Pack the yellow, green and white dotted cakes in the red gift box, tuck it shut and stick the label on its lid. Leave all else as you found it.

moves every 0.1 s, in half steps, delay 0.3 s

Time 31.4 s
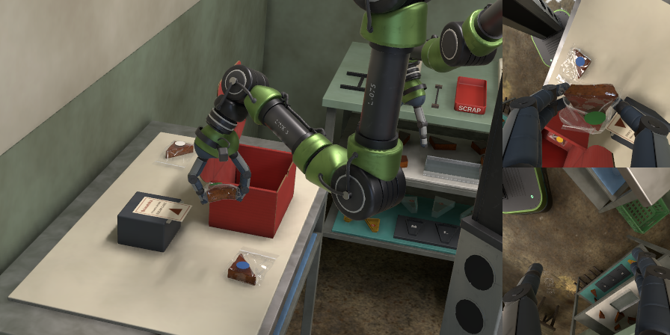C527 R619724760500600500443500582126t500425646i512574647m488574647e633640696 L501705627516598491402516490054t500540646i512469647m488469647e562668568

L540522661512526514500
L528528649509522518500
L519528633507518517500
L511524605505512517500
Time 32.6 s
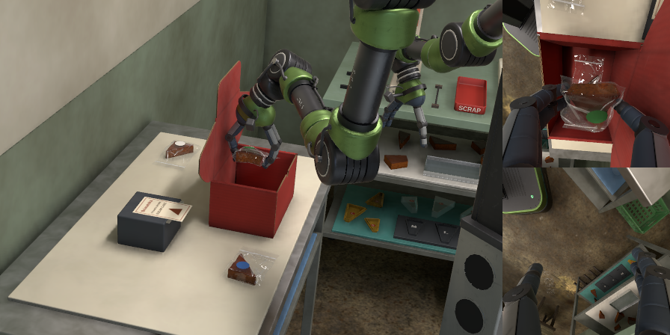C527 R619724760500600500443500582126t500425646i512574647m488574647e633640696 L515710678501600499404502527054t500540646i512469647m488469647e555665591

hold
hold
hold
hold
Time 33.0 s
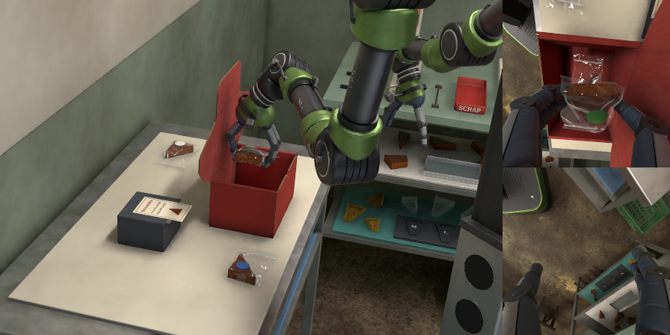C527 R619724760500600500443500582126t500425646i512574647m488574647e633640696 L515710678501600500404501527054t500540646i512469647m488469647e555665591

hold
hold
hold
hold
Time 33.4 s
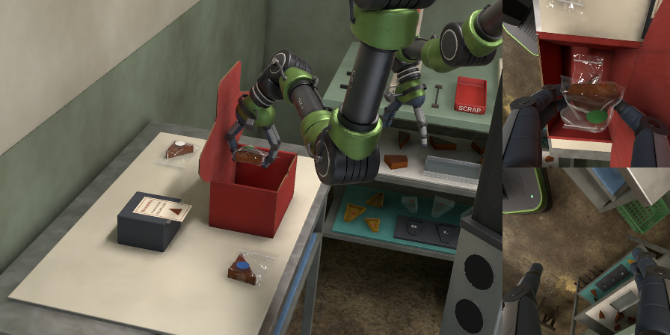C527 R619724760500600500443500582126t500425646i512574647m488574647e633640696 L515710678501600500404501527054t500540646i512469647m488469647e555665591

hold
hold
hold
hold
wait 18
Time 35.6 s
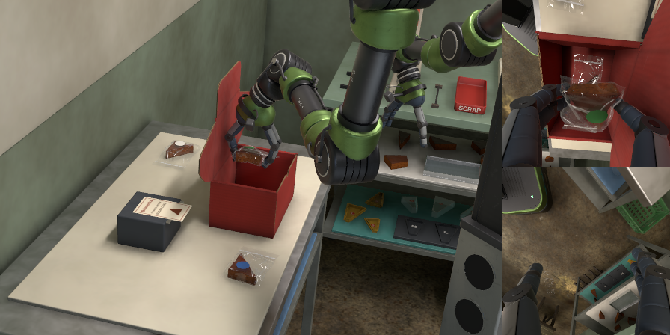C527 R619724760500600500443500582126t500425646i512574647m488574647e633640696 L515710678501600500404501527054t500540646i512469647m488469647e555665591

hold
hold
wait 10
L500516498
L500536498
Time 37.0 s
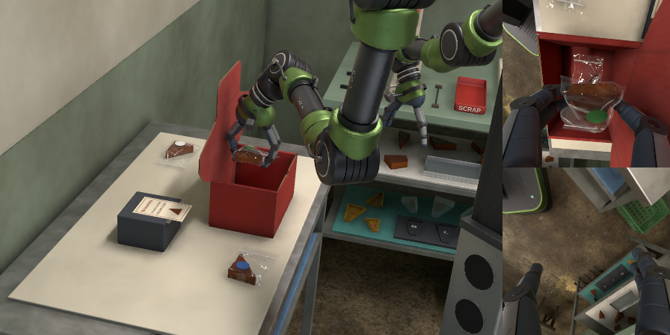C527 R619724760500600500443500582126t500425646i512574647m488574647e633640696 L515710678501600500404501527054t500540646i512469647m488469647e555665591

L501564496
L501584496
L501596496
L500598498
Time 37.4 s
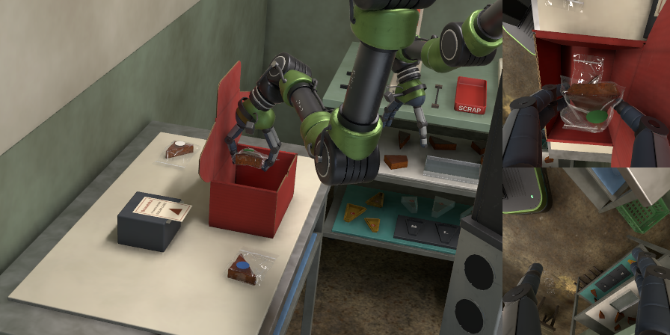C527 R619724760500600500443500582126t500425646i512574647m488574647e633640696 L515713678501600500404501527054t500540646i512469647m488469647e555665591

L500584498
L500568498i500502500m500502500
L500554498t500501500i500497500m500497500
L501542496t500507500i500488500m500488500
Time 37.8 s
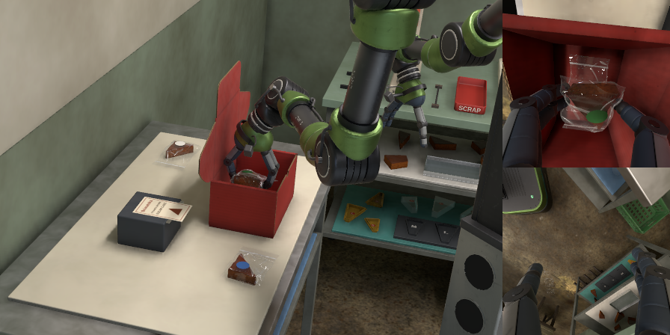C527 R619724760500600500443500582126t500425646i512574647m488574647e633640696 L515728678501600499404502527054t500540646i512469647m488469647e555665590

L501528496t500511500i500482500m500482500
Lt500509500i500484499m500484499
Lt500507500i500488499
Lt500502499i500496499m500496499
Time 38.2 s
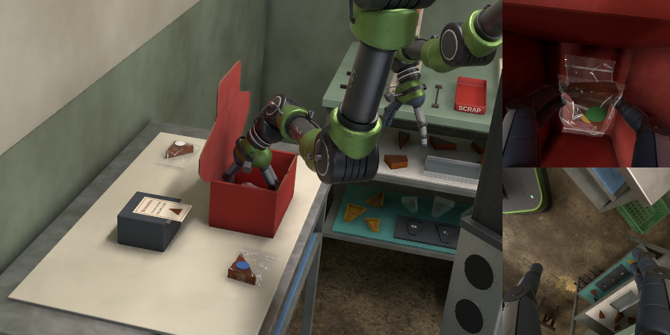C527 R619724760500600500443500582126t500425646i512574647m488574647e633640696 L515737678501600499404501527068t500546646i512460647m488461647e555665592

Lm500499500
Lt500499500i500502500
hold
hold
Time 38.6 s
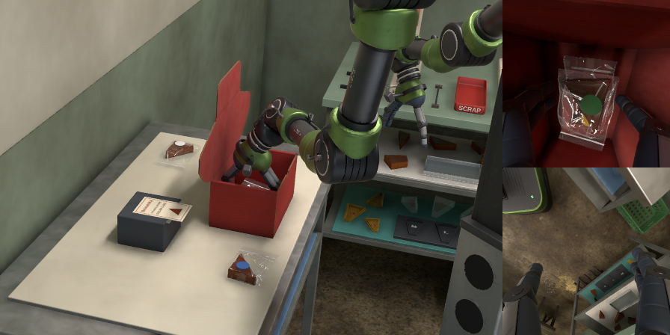C527 R619724760500600500443500582126t500425646i512574647m488574647e633640696 L515738678501600500404501527087t500553645i512448646m488449646e555665592

hold
hold
R496502499501490504500t500501500i500499500m500499500 L498480498
R489506504505480509500t500510500i500490500m500490500 L498456498
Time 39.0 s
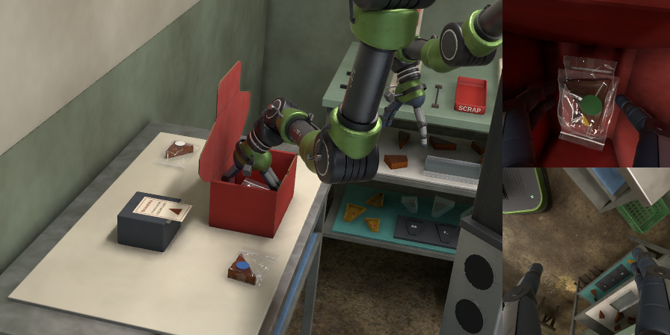C527 R619724760500600500443500582126t500425646i512574647m488574647e633640696 L515738678501600500404501527086t500552645i512449646m488449647e555665592

R480510511507462517500t500512500i500488500m500488500 L498422498
R471514514508448524500t500511499i500490499m500490499 L501394496
R463516516512426528500t500506501i500496501m500496501 L503370494
R457516517513410531500t500501500i500499500m500499500 L505360485504500499500
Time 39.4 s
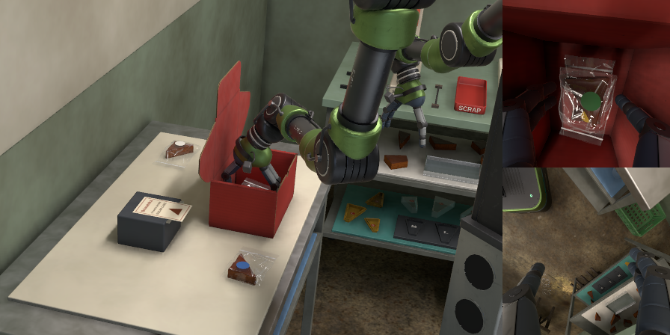C527 R618725761497600501438498579119t500431646i512567647m488567647e633640696 L515735678501600500404501527086t500552646i512449646m488449647e555665591

R451514516515392529500t500508501i500494501m500494501 L510378449516498499500
R449510514516382527500t500516501i500487501m500487501 L515406407531496497500
R450506510517376521500t500501500i500499500m500499500 L518440381537492498500
R453502504518372515500t500493499i500505499m500505499 L514462377536490500500
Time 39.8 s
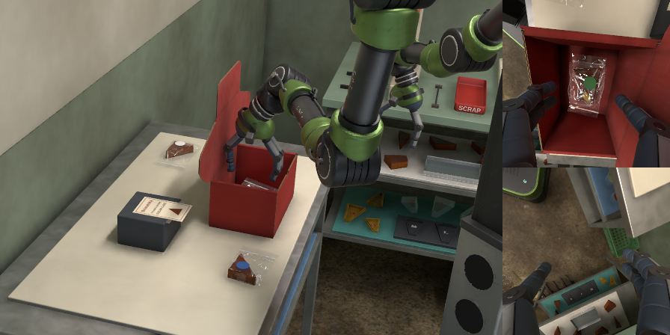C527 R612728764481598502414483549105t500439646i512561647m488561647e633643693 L515715678501600501404501527086t500552646i512449646m488449647e555665589

R455500505519372509500 L511478396528490501500
R457500505522372504500t500495499 L507488422520492499500
R456498507523372498500 L506494454512494500500
R458500507526374492500
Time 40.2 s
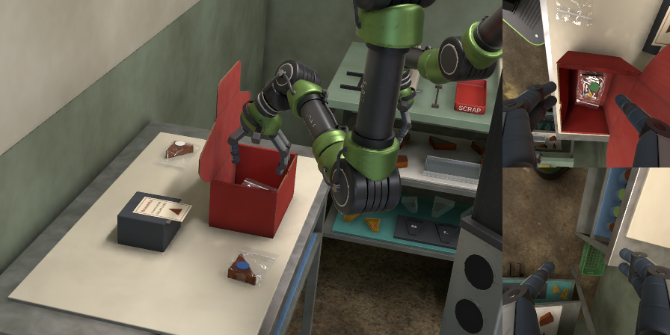C527 R604729766471595494406470484099t500442646i512558647m488558647e632646689 L518705661501598520403497523086t500552646i512449646m488449647e561668569

R460498508527378486500
R463496506527386482500
R469494505528400480500
R473494506526416480500
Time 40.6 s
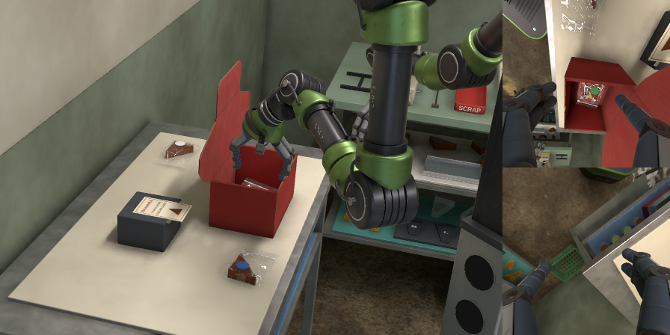C527 R597729767479597487439477424104t500439646i512560647m488560647e631649684 L518704654501596527402495519086t500552646i512449646m488449647e566667557

R481496503521436483500
R485496504514454488500
R492498501509472493500
R496498499
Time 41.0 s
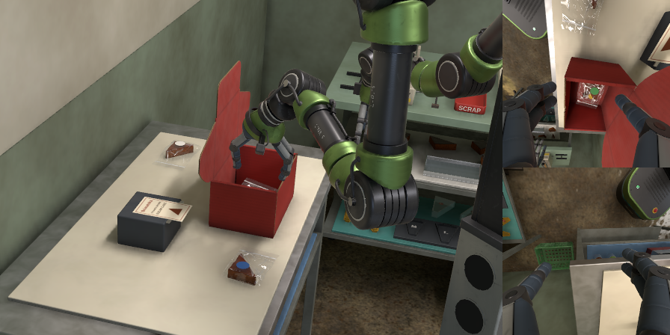C527 R593729768495600494486493401104t500439646i512560647m488560647e630652679 L518704654501596527402495519086t500552646i512449646m488449647e566667556

hold
hold
hold
hold
